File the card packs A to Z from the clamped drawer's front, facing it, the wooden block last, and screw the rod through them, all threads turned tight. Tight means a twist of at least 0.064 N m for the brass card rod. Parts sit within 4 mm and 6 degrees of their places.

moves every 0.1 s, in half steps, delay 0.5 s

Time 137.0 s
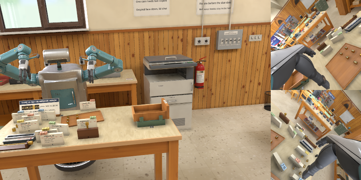C517 R310579581499600500515500401096t515488623i521606624m504606625e240558620 L416589603500600500485500599096t515512623i521394624m504394625e460577669

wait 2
R500502500 L500502500
Re498494501 Le501494504
Re495490503 Le502490509
R500500500e495486505 L500500500e501486511
Re495486503 Le501486511
Re495484505 Le503482513
R500502500e495482505 L500502500e503480513
Re493480504 Le502478515
Re492476506 Le502474515
Re494474507 Le502472517
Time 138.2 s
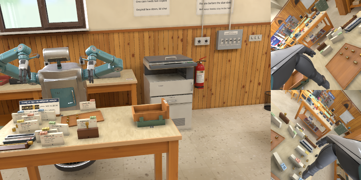C517 R310579581499600500515500401096t515488623i521606624m504606625e239556621 L416589603500600500485500599096t515512623i521394624m504394625e460576671

Re494474507 Le502472517
Re494474507 Le502472515
Re494474507 Le500470515
Re497474505 Le501472513
Re497474505 Le501470513
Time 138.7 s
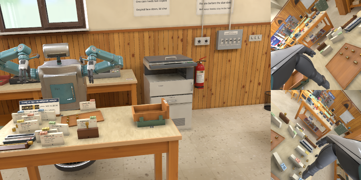C517 R310579581499600500515500401096t515488623i521606624m504606625e238551622 L416589603500600500485500599096t515512623i521394624m504394625e460570674

Re497474505 Le501470513
Re497474505 Le501470513
Re497474503 Le499470510
R500500500e499472504 Le499468510
Re499470504 L500500500e499466510
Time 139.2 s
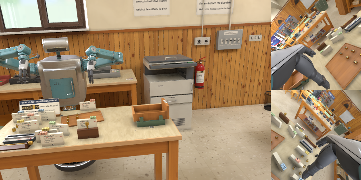C517 R310579581499600500515500401096t515488623i521606624m504606625e236544624 L416589603500600500485500599096t515512623i521394624m504394625e461563678

Re499472504 Le499466510
R500500500e499476504 Le498470508
Re499480502 L500500500e498476506
R500498500 L500498500e500482506
Re499486502 Le499484504
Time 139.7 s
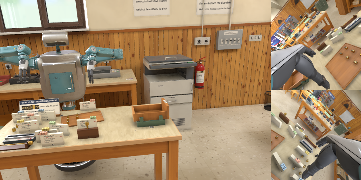C517 R310579581499600500515500401096t515488623i521606624m504606625e236535625 L416589603500600500485500599096t515512623i521394624m504394625e461553682

hold
Re499492502 Le499492502
hold
hold
hold
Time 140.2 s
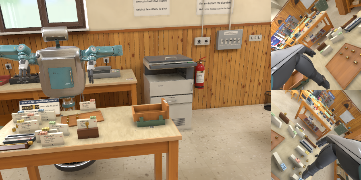C517 R310579581499600500515500401096t515488623i521606624m504606625e236531626 L416589603500600500485500599096t515512623i521394624m504394625e460547683

hold
hold
hold
L498500501
L496500501
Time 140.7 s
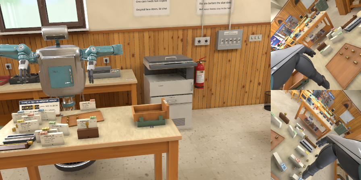C517 R310579581499600500515500401096t515488623i521606624m504606625e236529626 L416589603500600500485500599096t515512623i521394624m504394625e460546683

L492502500499502502500
Re500498500 L490504499499504502500e501514496
L487506501499504502500e501520496
L487508501501504504500e498520493
L485508502e500524494
L483508502499502504500e501526496
L482510504498504506500e501530498
L483508502498504506500e502530501
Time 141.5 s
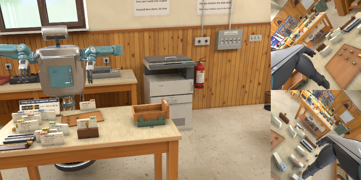C517 R310579581499600500515500401096t515488623i521606624m504606625e236529626 L414590603499600500487500599096t515512623i521394624m504394625e460547683

L486510505498502506500e500534500
L488510505500500508500e499536502
L490510506500500508500e499538504
L492510508498500508500e497540505
L495512509498498508500e497546510
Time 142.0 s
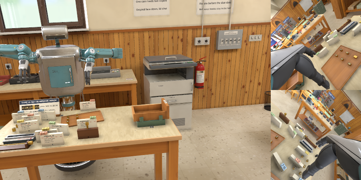C517 R310579581499600500515500401096t515488623i521606624m504606625e236529626 L410592603495600499490500599096t515512623i521394624m504394625e460553681

L503512511500496508500e498544514
L510514511500494508500e497544518
L513514512498492508500e498542524
L519514515498490508500e497542528
L526514519500490506500e498540532
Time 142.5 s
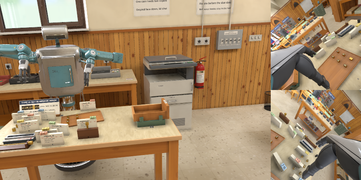C517 R310579581499600500515500401096t515488623i521606624m504606625e236529626 L407594605488599498490501600096t515512623i521394624m504394625e460562682

L532516521501488504500e497538534
L538516522501486504500e496534538
L541516525501484502500e495532542
L546516529502482501500e494528544
L549518532502482499500e496524547
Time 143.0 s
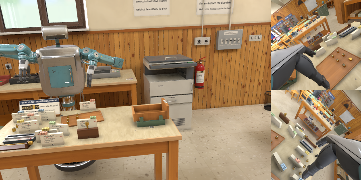C517 R310579581499600500515500401096t515488623i521606624m504606625e236529626 L410598608481598496483501599096t515512623i521394624m504394625e459574688

L551516532502482499500e495520548
L555514535503482497500e495516548
L554512539503482495500e495510548
L553512541504482493500
L553510541505482491500
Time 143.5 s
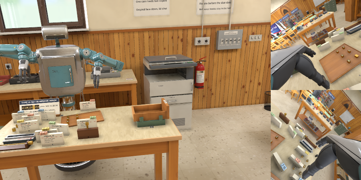C517 R310579581499600500515500401096t515488623i521606624m504606625e236529626 L422603616479598494468499595096t515512623i521394624m504394625e458584701

L553508541506482491500e497496543
L549504540506484491500e499490541
L545502539505486491500e498488539
L542500538505486491500e498490537
L538498535505488491500e498488532
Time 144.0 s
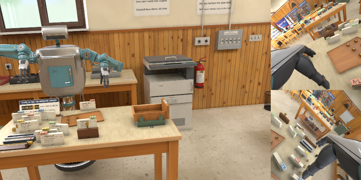C517 R310579581499600500515500401096t515488623i521606624m504606625e236529626 L435606625484598494455498589096t515512623i521394624m504394625e457586711

L535498532505490491500e497488526
L530498529505490491500e498488524
L524496525504492493500e499488518
L521496522503494495500e499488518
L516496517503494495500e501492513
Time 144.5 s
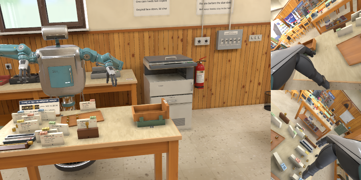C517 R310579581499600500515500401096t515488623i521606624m504606625e236529626 L448607635492600496443499582096t515512623i521394624m504394625e456585722

L511496511e500494508
L509498506
hold
L500500500501500498500
hold
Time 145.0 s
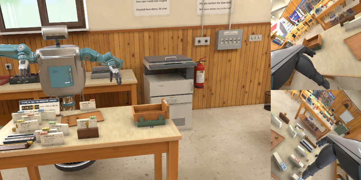C517 R310579581499600500515500401096t515488623i521606624m504606625e236529626 L455606642498600499437500578096t515512623i521394624m504394625e455583729

L500500500
hold
hold
R503496490498500499500
R509488473495498497500e506514491
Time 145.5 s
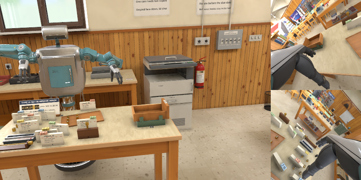C517 R310579581499600500515500401096t515488623i521606624m504606625e236529626 L456605643500600500436500577096t515512623i521394624m504394625e455582730

R515480450491498494500e510528484
R515476427488498491500e516538479
R510474407484502490500e519548476
R498478392484506490500e521560477
R478488380486510490500e523570477
R454510376489514493500e522578481
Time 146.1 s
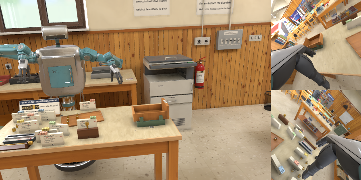C517 R312577578501600498516498401096t515488623i521606624m504606625e236530625 L456605643500600500436500577096t515512623i521394624m504394625e455582730

R428536382493518496500e523582483
R406568394500522500500e522586489
R395596414507524504500e519584497
R390614438513524507500e516578502
R396620462516522508500e515570506
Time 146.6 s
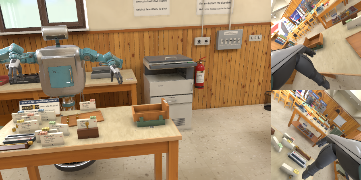C517 R311572551509599486511486402096t515488623i521606624m504606625e242543619 L456605643500600500436500577096t515512623i521394624m504394625e455582730

R410612482516518508500e511558507
R431590494513512507500e504542507
R458558501509508505500e502526507
R483526502
hold
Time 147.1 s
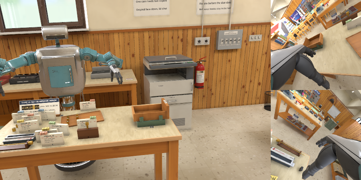C517 R283597528504600493490493401096t515488623i521606624m504606625e248568617 L456605643500600500436500577096t515512623i521394624m504394625e455582730

hold
hold
R500520500t500504501i500496501m500496500
R500542500t500510501i500490501m500490500
R500560500t500511501i500488501m500488500
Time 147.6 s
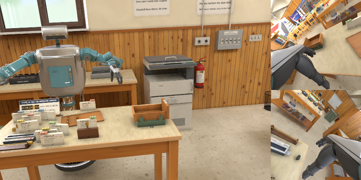C517 R273611528500600500484500401096t515488623i521606624m504606625e249574619 L456605643500600500436500577096t515512623i521394624m504394625e455582730

R500564500499500502500t500512500i500488500m500488500
R500562500t500512500i500489500m500488500
R500556500t500512500i500489500m500488500
R500536500t500513500i500488500m500488500
Rt500512500i500489500m500488500
Rt500511500i500490500m500489500
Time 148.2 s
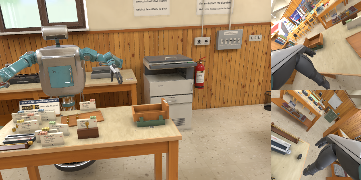C517 R273618528500600500484500401085t515497624i521596626m504598625e249577619 L456605643500600500436500577096t515512623i521394624m504394625e455582730

Rt500507499i500495499m500497499
Rt500499500i500498500m500499500
Rt500501500i500499500m500498500
Rt501510499i500492499m500495500
Rt502524494i500484496m500491498
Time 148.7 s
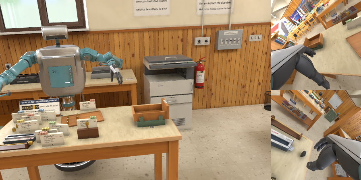C517 R273629528499600500484500401050t515514624i521579626m504580625e251581620 L456605643500600500436500577096t515512623i521394624m504394625e455582730

Rt500502500i500498500m500499500 B502503503
Rt499493501i500506501 B509511510
B517522520
R507502498 B525533530
B531541538
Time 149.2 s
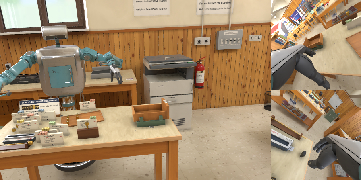C517 R273629528499600500484500401036t515521624i521572625m504573625e251581620 L456605643500600500436500577096t515512623i521394624m504394625e455582730

B535545542
B535546543
B533544540
B529538535
B523529528
